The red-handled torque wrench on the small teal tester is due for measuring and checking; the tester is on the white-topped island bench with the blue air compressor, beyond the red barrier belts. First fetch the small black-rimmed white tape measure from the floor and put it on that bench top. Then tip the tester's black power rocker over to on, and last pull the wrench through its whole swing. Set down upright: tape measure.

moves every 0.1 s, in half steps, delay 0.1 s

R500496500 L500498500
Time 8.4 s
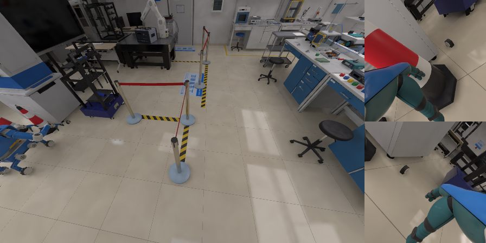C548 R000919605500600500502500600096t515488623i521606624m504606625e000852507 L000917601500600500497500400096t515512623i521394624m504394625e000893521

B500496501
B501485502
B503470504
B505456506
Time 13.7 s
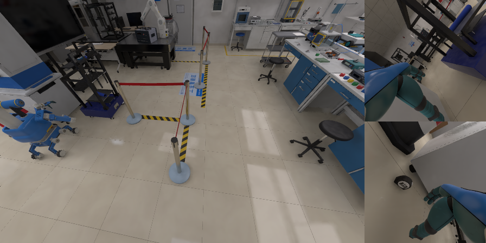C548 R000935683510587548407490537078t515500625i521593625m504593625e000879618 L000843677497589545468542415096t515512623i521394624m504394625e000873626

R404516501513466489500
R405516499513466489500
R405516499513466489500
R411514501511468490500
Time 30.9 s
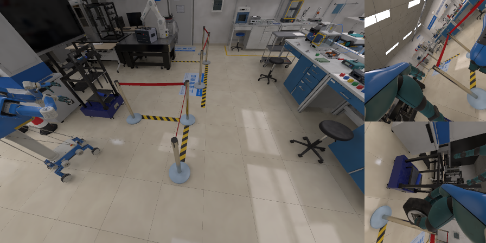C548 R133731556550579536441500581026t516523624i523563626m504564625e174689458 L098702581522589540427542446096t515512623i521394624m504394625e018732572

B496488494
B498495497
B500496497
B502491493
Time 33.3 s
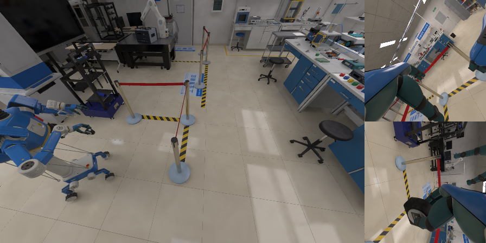C548 R262731430561579505491500600025t517522624i520563625m504563625e247688326 L245702469539589523409541491096t515512623i521394624m504394625e171732503

B507463476
B506471481
Rt500531490 B504479486
B503487491
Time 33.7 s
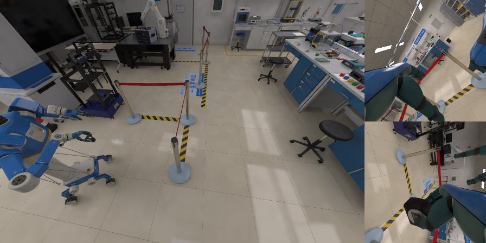C548 R273731410561579501498500600025t517522624i520563625m504563625e251689306 L259702450540589521409541498096t515512623i521394624m504394625e188732488

B501494496
B501497499
B504496500
B507493499
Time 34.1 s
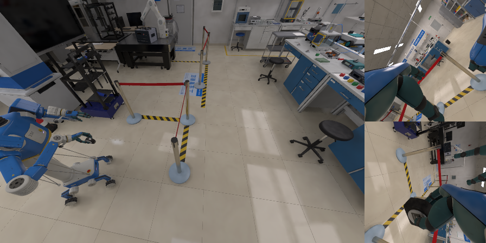C548 R274731407562579500499500600025t516522624i520563625m504563625e253689301 L261702447541589520409542499096t515512623i521394624m504394625e192732484

B510490497
B513486497
B516483496
Rt500530490 B519480495
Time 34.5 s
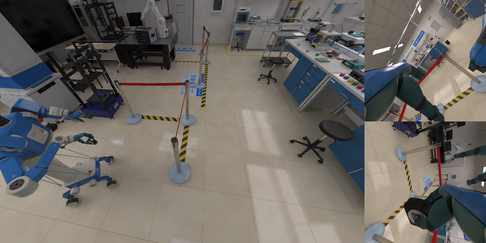C548 R281731403562579500500500600025t516522624i520563625m504563625e257688297 L268702444541589519409542499096t515512623i521394624m504394625e199732482

B522478495
B525474494
B527472493
B530469492
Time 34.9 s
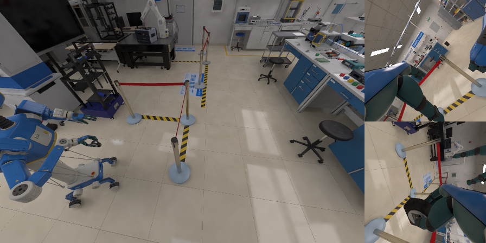C548 R295731396562579498502501600026t515522624i520563625m504563625e268688291 L282702437541589518409542501096t515512623i521394624m504394625e213732476

B532466492
B535463491
B537461490
B539459490
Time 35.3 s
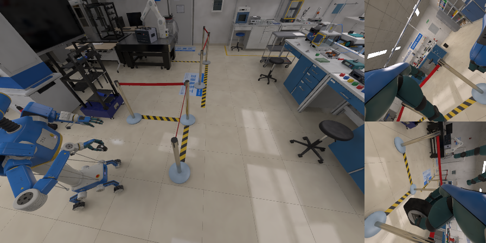C548 R314731385562579497504500600026t515522624i520563625m504563625e284688281 L303702426542589517409542503096t515512623i521394624m504394625e234732467

B541457490
B543455489
B544453489
B545452489
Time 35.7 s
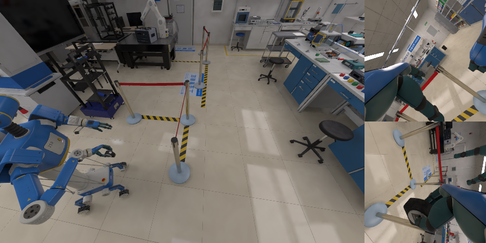C548 R339731370562579495508500600026t515522624i520563625m504563625e305688267 L329702411542589516409542506096t515512623i521394624m504394625e260732455

B547451488
B548449487
B549447487
B550446487
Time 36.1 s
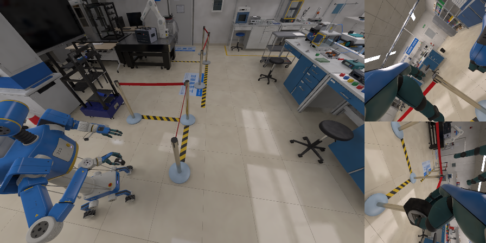C548 R366731351561579493511500599026t515522624i520563625m504563625e328688250 L358702393543589515410542510096t515512623i521394624m504394625e290732440

B551446487
B551446487
B551446487
B551446487
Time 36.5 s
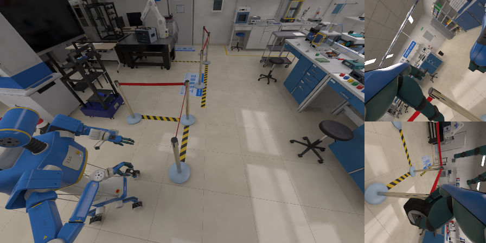C548 R395731330561579490515500599026t515522624i520563625m504563625e352688231 L388702372543589513410542513096t515512623i521394624m504394625e323732422

B551446487
B551445487
B550447487
B550447487
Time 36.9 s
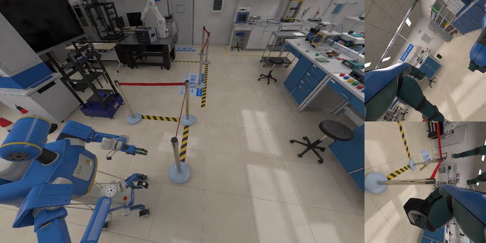C548 R423731309560579488519500598026t515522624i520563625m504563625e376688211 L418702351544589511411542517096t515512623i521394624m504394625e354732403

B549448487
B548448488
B548450488
B546452488
